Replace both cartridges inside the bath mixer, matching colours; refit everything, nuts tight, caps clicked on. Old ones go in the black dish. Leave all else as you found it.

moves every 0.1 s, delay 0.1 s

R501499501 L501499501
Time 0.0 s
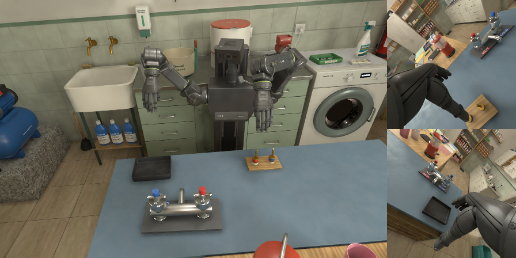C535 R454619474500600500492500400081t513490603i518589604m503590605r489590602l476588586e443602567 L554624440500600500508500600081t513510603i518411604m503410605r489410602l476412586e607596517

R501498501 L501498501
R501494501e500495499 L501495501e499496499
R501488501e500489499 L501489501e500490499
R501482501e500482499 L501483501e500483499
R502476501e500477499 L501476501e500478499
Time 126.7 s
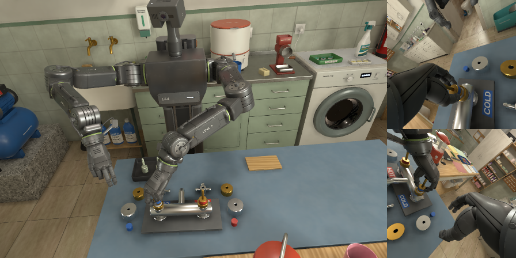C535 R427634386500600500544500410051t512508604i520570605m506571605r492533556l482533550e368581464 L462655379500600500570500572017t512476604i520446605m504446604r492464547l482465543e536597442

L502516501e496506499
L502514501
hold
hold
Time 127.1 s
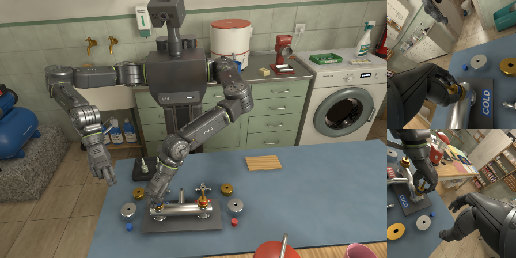C535 R427634386500600500544500410051t512508604i520570605m506571605r492533556l482533550e368582464 L462658379500600499570500572017t512476604i520447605m505446604r492464547l482465543e536598442

hold
R501500501500499501500t500498500i500503500m500503500 L501506501t503478492i498511497m500511496
R502502503500498501500t500494500i500507500m500507500 L501504501t501492498i499504499m500504499
R504504505500496500500 L501502501t500501500i500499500m500499500
R506507508500496500500 L502500501t500501500
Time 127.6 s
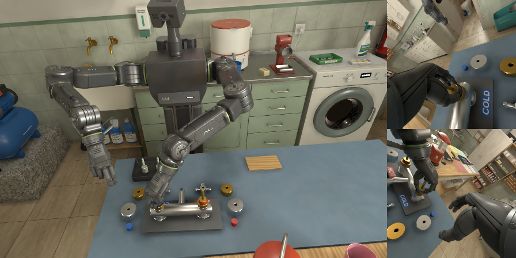C535 R427634386500600500545500411056t512505604i520573606m506574605r492533556l482533550e368582464 L462658379500600499570500572018t512477605i520446605m505446604r492464547l482465543e536598442

R508509511500495500500 L502492502t500501500i500498500m500498500
R509511515500495500500 L502481502t500501500i500498500m500497500
R511515517500494500500 L501466502t500506500i500494500m500494500r500501501l500500501
R512518519500494500500 L502456502t500510500i500489500m500489501r500502503
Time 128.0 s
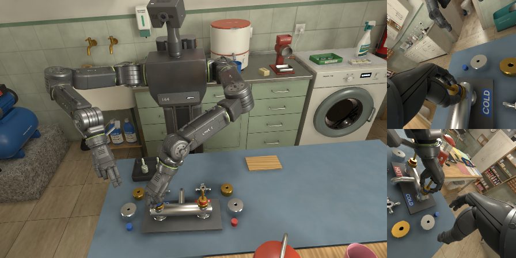C535 R429638390500600500551500414063t512502604i520577606m506578605r492533556l482533550e367583465 L462655379501600500570500572024t512479605i520443605m505443604r492464547l482465543e536596442

R513521520500494500500e500503499 L507456504t501514500i500485500m500485501r500502505l500502504
R513523519500495500500e499505499 L516465508t501515500i500484500m500484501l501503504
R513524518500495500500e500506498 L533481514m500490500l501501504
R512525518501495500500e500509497 L549495521r500500502l501500503e550490512
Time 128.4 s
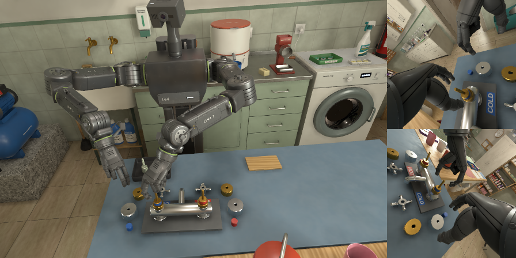C535 R433645396500600500556500417063t512502604i520577606m506578605r492533556l482533550e366585465 L465642381501600500570500572057t513495605i521426605m505425606r492466552l482467547e542589443

R511525516500494500500 L561509525i499499500l500500502e559495517
R510524514500494500500 L566515528r500500502
R508524512500494500500 L566521529r500500502l500500501
R506522510500495500500 L565524528
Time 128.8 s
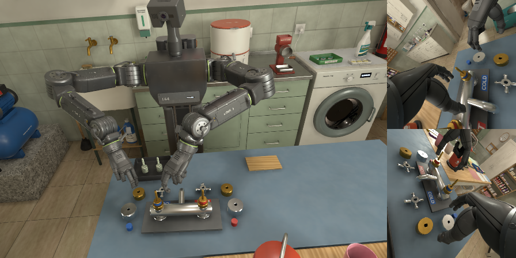C535 R436654400500600500561500421063t512502604i520577606m506578605r492533556l482533550e366588464 L484644388500600499570501572063t513499605i520423605m505423605r492466554l482467549e563588450

R504520508500495500500 L564527528501499500500
R503519506500495500500 L564528527e550514534
R502516504500494500500 L561530527e545514535
R502514503500494500500 L557530525e539515534
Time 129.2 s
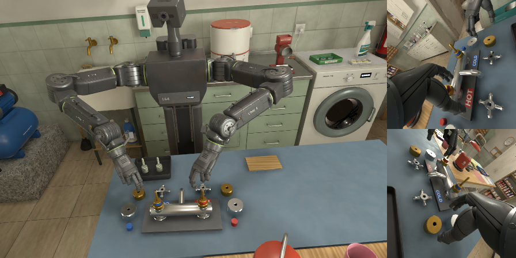C535 R438660403500600500565500424063t512502604i520577606m506578605r492533556l482533550e366591464 L502652396500600499569501572063t513499605i520423605m505423605r492466555l482467550e576592459

R502510502500494500500 L548529521e530514529
R501508502500495500500 L538526517
R500507501500496500500 L525521511
R499504501500497500500 L514516507
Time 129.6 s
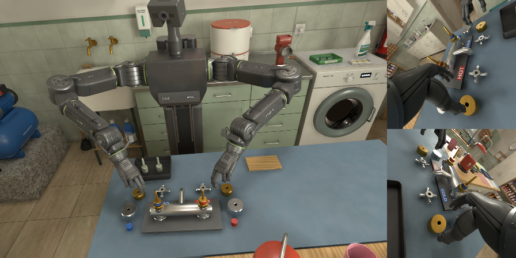C535 R438664403500600500570500429063t512502604i520577606m506578605r492533556l482533550e367592463 L519661404500600499569501572063t513499605i520423605m505423605r492466555l482467550e588596469

L506509504
R500501501 L502504502500500500500
hold
hold
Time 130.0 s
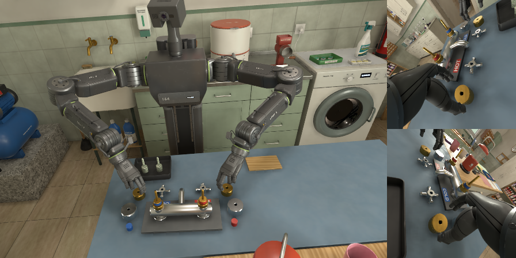C535 R438665403500600500572500431063t512502604i520577606m506578605r492533556l482533550e367593462 L523665405500600500569500572063t513499605i520423605m505423605r492466555l482467550e590598472

hold
R500505501t500503500i500498500m499497500 L500505501t500498500i500503500m500503500
R500512502t500505500i500496500m499495500 L500512501t500496500i500505500m500505500
R501521502t500505500i500496500m500495500 L500521501i500505500
R501526502t500505500i500496500m500495500e507510492 L499526501t500496500i500505500m500505500
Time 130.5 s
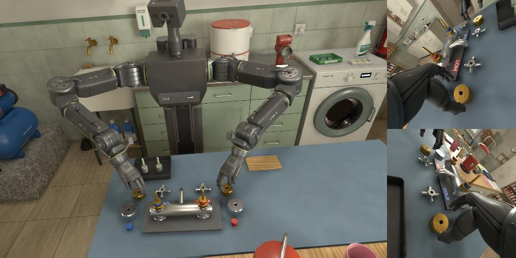C535 R438668403500600500572500431057t512505604i520574605m505574605r492533556l482533550e368595462 L523668405500600500569500572057t513496605i520427605m505426605r492466555l482467550e589600471

R501523501t500505500i500496500m500495500 L499523501t500496500i500505500m500505500e495508494
R501517502t500504500i500495500m500495500 L500517501t500496500i500505500m500505500
R500509501t500504500i500495500m500495500 L500508500t500496500i500505500m500505500
Rt500504500i500495500m500495500 L500504501t500496500i500505500m500505500
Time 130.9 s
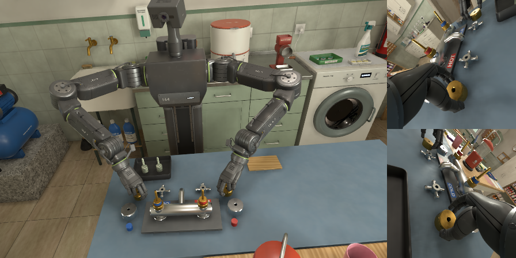C535 R439675403500600500572500431046t512510604i520569605m505568605r492533556l482533550e369597460 L523675405500600500569500572047t513492605i520433605m505432605r492466555l482467550e588602470

R500501501t500504500i500495500m500495500 Lt500496500i500505500m500505500
Rt501500500i500495500m500495500 Lt500496500i500505500m500505500
Rt500503500i500498500m500498500 Lt500499500i500501500m500501500
Rt501512498i499496499m500496498r500500498l500500498 Lt500491499i500503499m500503499r500500499
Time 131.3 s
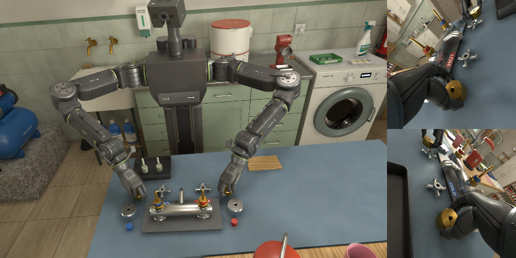C535 R438676403500600500572500431040t513512604i520564605m505564605r492533555l482533550e369597460 L523676405500600500569500572040t513490605i520437605m505437606r492466555l482467550e588602470

Rt501521496i499493498m500493497l501500498 Lt501483498i499506499m500506498r500500498l500500498
Rt501521496i499492498m500492497r500500497 Lt501479496i499509498m500509497r500500497l501500498
R500497501t501520496i499490498m500490497l501500498 L500498501
R500493501r500500498 L500494501t501479496i499511498m500511497r500500498l501500498
R501486500500497500500m500490498r500500498l500500498 L498486500500493500500t501480496r500500498
R504477497500492500500r500500498l500500498e499498501 L496476498500481500500r500500498l500500498
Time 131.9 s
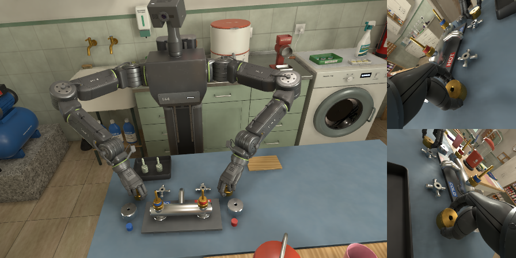C535 R438675403500600500572500431038t512513604i520565605m505564605r492533552l483533547e369596460 L523675405500600500569500572038t513488605i520437605m505437605r492466552l483467547e588602470

R508468493500487500500 L492467493500469500500
R513461488500484500500i499490499r500500498l500501498 L488460487500462500500r500500498l500500498
R517456484500483500500 L483457483499460500500
R520455481500482500500 L481456480499460500500
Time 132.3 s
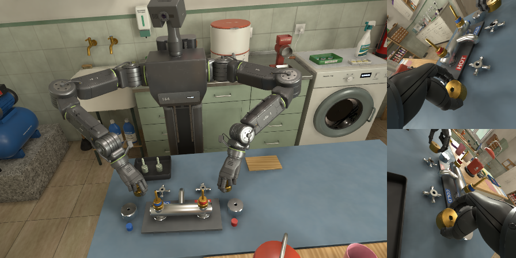C535 R441665401499600500581501442038t512513604i520564605m505564605r492533550l482533545e370594459 L520665402500600501541499591038t513488605i520437605m505437605r492467550l482467545e586599467

R522456479500482499500t502520496r500501498l500501499 L480456478499460500500r499499499l500499499e467482470
R523457479499482499500 L479456477500460500500e460476468
R523458478499483499500 L478457477500459500500e452466468
R524459477499483500500 L476458477500459500500e443457470
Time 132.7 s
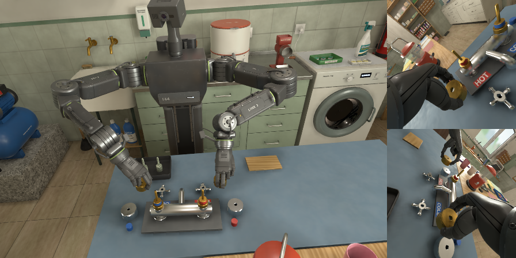C535 R448652394500600500590500457038t512513604i520564605m505563605r492534548l482534543e375593455 L515652396500600500502500600038t513488605i520437605m505437605r491466548l482466544e578594460

R524461477500483500500 L477461478500459500500r500499499l500499499e436450475
R523465478500483500500r500501499l500501499 L478464478500460500500e431450481
R521469481500483500500 L480468480499460499500e428456487
R519475483499483500500 L482473482499460499500e425463492
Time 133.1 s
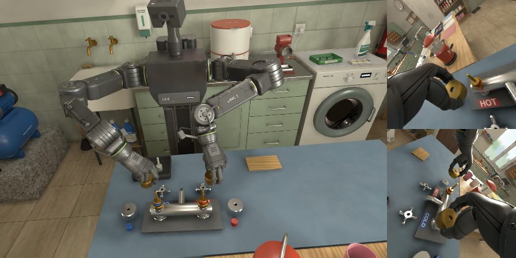C535 R455639386500600500597500476038t513513604i520564605m505563605r492534548l482535543e386591448 L507640387499600501457499590038t513488605i520437605m505437605r491465548l482465543e559579451

R517482486499483500500e541498483 L485481485499460499500e422470496
R514489488499483500500r499501500e540500485 L488488487500460499500e420478501
R510496492500486500500e534502488 L491493491499467500500e431488502
R506501496500491500500 L494497495499479500500e455497502
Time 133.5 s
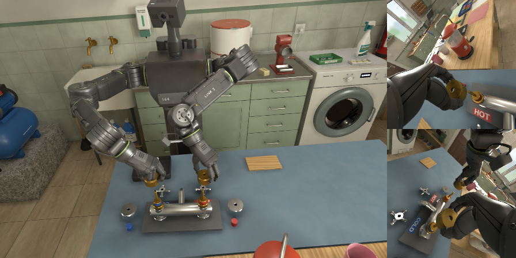C535 R462632380500600500600500498038t513513604i520564605m505563605r491535547l482535542e402591441 L502633381500600501417499556038t513488605i520437605m505437605r491465547l482465543e528567449

R503502499 L497500499
L500501501499497500500
hold
hold
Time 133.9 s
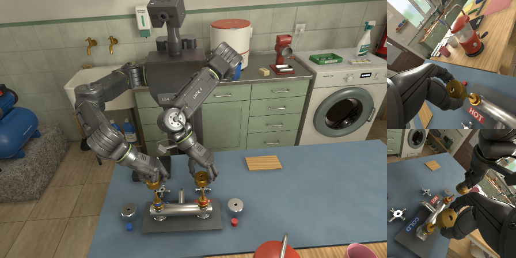C535 R463633379500600500600500504038t513513604i520564605m505563605r491536547l482535542e404591441 L500633380500600500411500545038t513488605i520437605m505437605r491465547l482465543e523566450

hold
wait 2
L502500502
R501499503
hold
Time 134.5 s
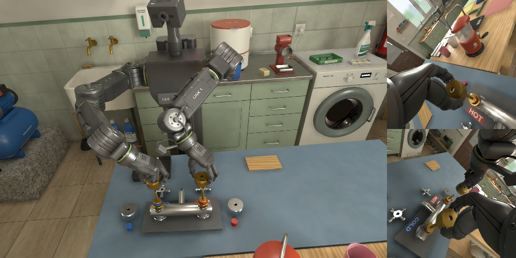C535 R463633379500600500600500504038t513513604i520564605m505563605r491536547l482535542e404591441 L501633380500600500411500545038t513488605i520437605m505437605r491465547l482465543e523566450

hold
L501499502
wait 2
R500504502 L501504501
R500510501 L501510501
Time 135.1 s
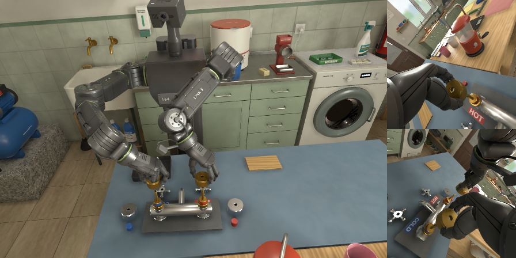C535 R463633379500600500600500504038t513513604i520564605m505563605r491536547l482535542e404591441 L501633380500600500411500545038t513488605i520437605m505437605r491465547l482465543e524566450

R500520501 L501520501
R500528501 L500527500e502521490
R500530501 L500529500
R500526501 L501526500
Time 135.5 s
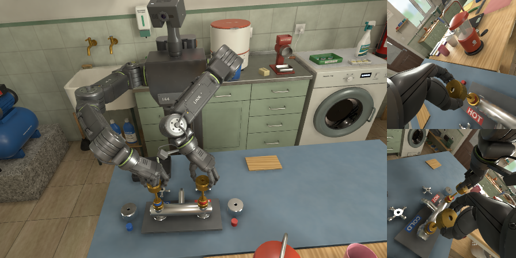C535 R463640379500600500600500504038t513513604i520564605m505563605r491536547l482535542e404595440 L501640380500600500411500545038t513488605i520437605m505437605r491465547l482465543e524571447

R500520502 L501519501
R500514502 L501514502
R500509502 L500509502
R500506502 L500507502
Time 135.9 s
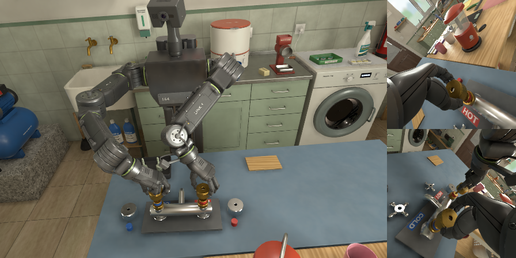C535 R463647379500600500600500504038t513513604i520564605m505563605r491536547l482535542e403598440 L501646379500600500411500545038t513488605i520437605m505437605r491465547l482465543e524574446

hold
hold
hold
hold
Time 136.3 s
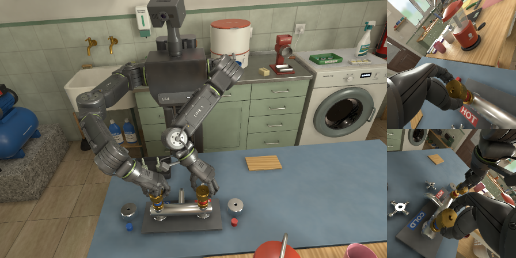C535 R462648379500600500600500504038t513513604i520564605m505563605r491536547l482535542e403599440 L501648379500600500411500545038t513488605i520437605m505437605r491465547l482465543e524575446

hold
hold
L501498501
hold
Lt502479496r500499499
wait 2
R501506501500498500500 L500505502500497500500
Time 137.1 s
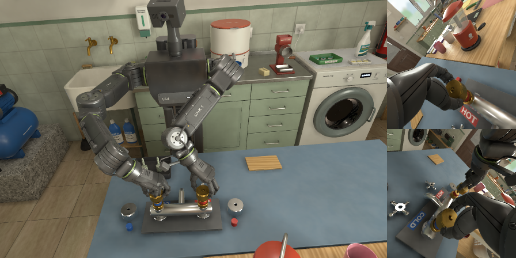C535 R462648379500600500600500504038t513513604i520564605m505563605r491536547l482535542e403599440 L501648379500600500411500545038t513488605i520437605m505438605r492464547l482465543e524575446

R500512501500497500500 L499512502500494500500
R500519501500496500500 L498519502500491500500
R500520501499496500500 L497521501500490500500
R501518501499496500500 L497519502500490500500e484521496
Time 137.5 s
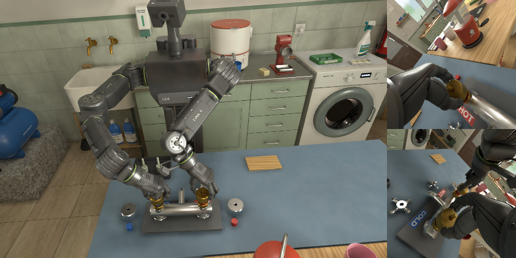C535 R462654379500600500600500508038t513513604i520564605m505563605r491536547l482535542e405603440 L500653379500600500407500537038t513488605i520437605m505437605r492464547l482465543e522580444

R501513502499496500500 L498513502500491500500e482516497
L498507502500494500500e485510499
hold
hold
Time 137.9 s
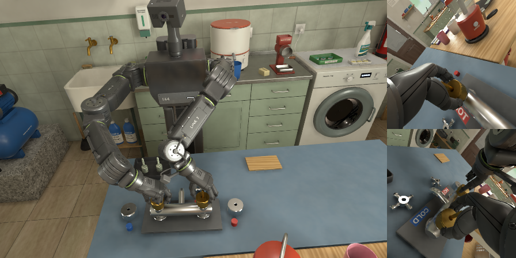C535 R462657379500600499599500511038t513513604i520564605m505563605r491536547l482535542e406605439 L500657380500600500404500529038t512487605i520437605m505437606r492464547l482465543e518583444

hold
R500501501500523501500e480490505 L500500501500523500500e524496498
R500501501500546501500 L500500500500546500500e545488499
R499501501500563500500 L499500501500562501500e565491500
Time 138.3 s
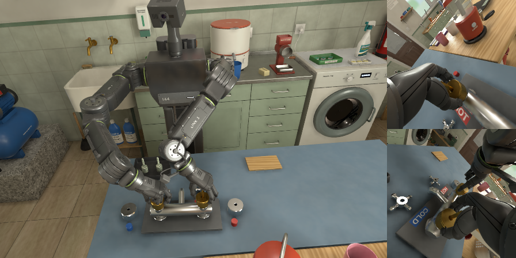C535 R462657379499600499600501500038t513513604i520564605m505563605r491536547l482535542e405604440 L500657380501600501408500539038t513487605i520437605m504437605r492464547l482465543e519583444

R500501502500565499500 L499500501500566501500e573504502
R500501502500561498500 L499500500500562501500
R500501502500556498500 L499500500500557501500
R499501503500553499500e528452502 L499500500500554501500
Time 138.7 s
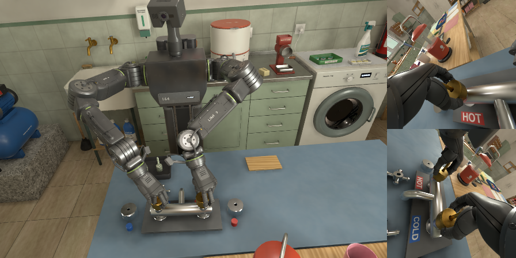C535 R462657379499600500575501434038t512513604i520564605m505563605r491536547l482535542e396590443 L500657379501600501457500590038t513488605i520437605m504437605r492464547l482465543e541581445

R499501503500555499500e523478498 L499500501500556501500
R499501502499561500500e516504494 L499500501500561501500
R499500501498564500500 L498500501500564501500
R499500501498563500500 L498500501500562501500
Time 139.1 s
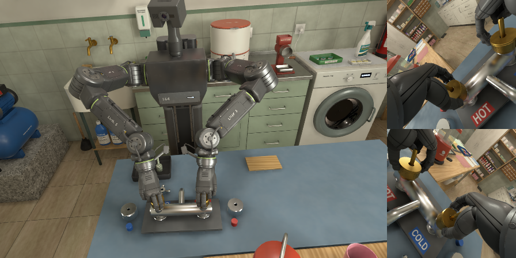C535 R462657379500600501511501401038t511514604i520564605m506564605r491536547l482535542e404580443 L500657379501600502530498595038t513488605i520437605m504438605r492464547l482465543e557584449

R500500502499562500500 L499500501499561501500
R500501502499563500500t504520496m499490497e550509490 L499500500499561501500
R500501502500565500500e556511492 L499500500500564501500
R499502502500568501500e569509496 L499500501500568502500
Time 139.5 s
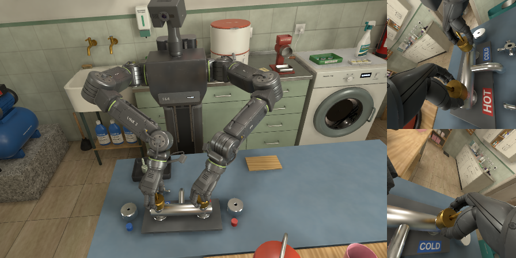C535 R462657379501600500443500418038t512513604i520564605m505563605r491536547l482535542e418582440 L500657379502600500584498554038t516488605i520437605m505438605r492464547l482465543e561597449

R499502503501566501500e581504503 L499500502501567502500
R501500502500549501500e568501507 L499500502501550503500t497479496i498511498m501509498
L499500502501528502500
hold
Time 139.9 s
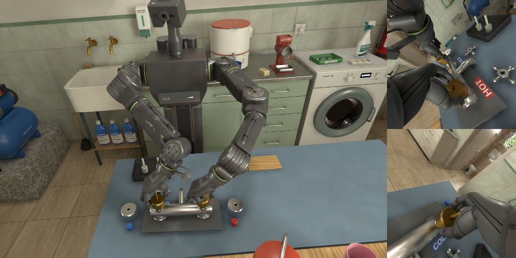C535 R462658380500600500406500465038t512514604i520564605m504563605r491536547l482535542e439583441 L499657379500600500600500496038t517488605i520437605m505438605r492464547l482465543e548606444

R500498501499503500500 Lt495480496i499512498m500509497
hold
hold
hold
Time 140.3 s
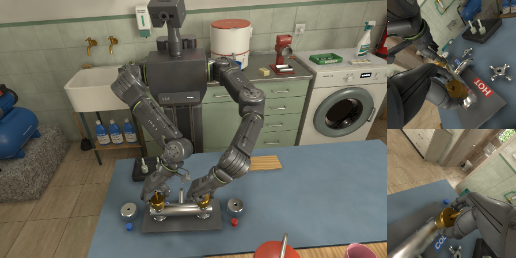C535 R462658380500600500406500467038t512514604i520565606m504563605r491536547l482535542e440583442 L499657379500600500600500493038t515488605i520437605m505438605r492464547l482465543e548606444

Rt502510499i499495499m500495499 Lt498490499i499506499m500505499
R500498501500496500500t500501500i500500501m500499500 L499499501500496500500t501500500i499500500m500501500
R499498500500477501500t500499500i500501500m500501500e479493498 L500498501500477500500t500501500i500499500m500499500
R499497500500455500500t500499500i500501500m500501500e453488497 L500497501500455499500t500501500i500498500m500498500e543483513
R500497500500439500500t500498500i500502500m500502500e433495496 L501497502500439499500t500501500i500498500m500497500
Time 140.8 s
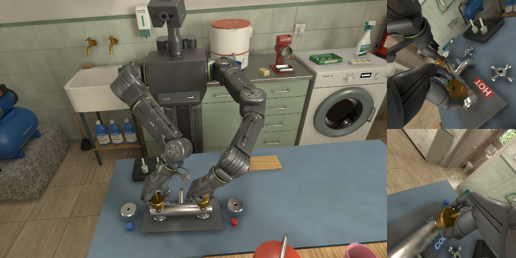C535 R462657379500600500408500461041t512512604i520566606m504565605r491536547l482535542e439581442 L499657379500600500600500500041t515490605i520436605m505437606r492464547l482465543e550606444

R501496501500434499500t500498500i500503500m500503500e426504498 L499496503499434500500t500502500i500498500m500497500
R500497501499436499500t500497500i500503500m500504500e433506502 L498497504499436502500t499503500i500496500m500495500r500501503l500501503
R499498501499439499500 L498498503499441502500t498501500e494449505
R500499501500441499500t500499500r500499502l500499501e447511507 L499499503500442502500i500498500r500501506l500501505e487468500
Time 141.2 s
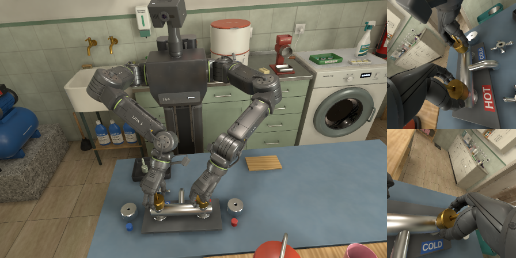C535 R462657379500600500463500407048t512509605i520569606m504569605r491536547l482535542e412580441 L500657379502600500570498571048t515492605i520431606m505432606r492465548l482466544e561588450

R500500501500437500500m501501500r500498505l500498504 L500499502500438501500r500500504
R500500501500434500500t500501500r500500504l500499503 L500499500499433501500t499499500r500500502
R499500501499434499500r500500502l501499505 L500498499498434500500r500500502l500500501
R499498500499438499500r500500502l500500503 L500498499498437499500
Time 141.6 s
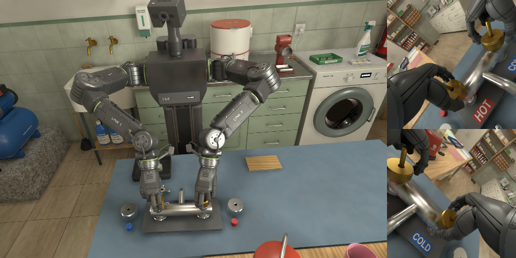C535 R463657379499600501533502406049t512509604i520570606m505570605r491535551l481534546e398585444 L500657380500600502507498600049t513491605i520430606m505430606r492465553l482466548e554583448

R499499500499440499500 L500498500499439499500l501500501e453502488
R500499500500441499500r500500502l500500501 L500499501499439499500r500500501
R500500501500438499500r500500502e512546492 L500500502500437499500e441507491
R500500501500434498500l501500501 L500501504501434499500r500501501l500501501e426503495
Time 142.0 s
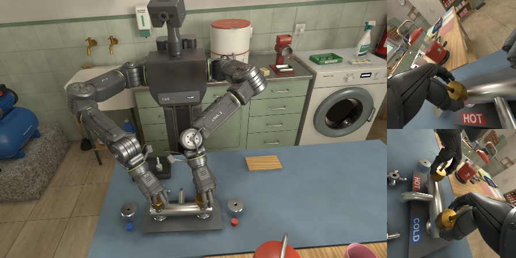C535 R462657379498600500581502441049t512509605i520570606m505570605r491534553l481534548e394594444 L500657379499600500449500586048t513491605i520430606m505430606r492465554l482466549e543583445

R501499502500438498500 L500500504501439499500e420498502
R502499503500458498500r500500501 L498497503500458500500e439498504
Rl500499501 L497495502
R501499503499493500500
